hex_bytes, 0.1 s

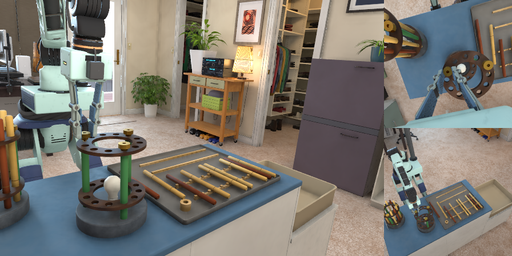R -242 186 640, -8 99 7, 72 1 69, 24. Base. Camera 1131, 2 25 97, 100 -7 0

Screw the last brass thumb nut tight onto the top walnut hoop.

80F806801800800800FF2800800800
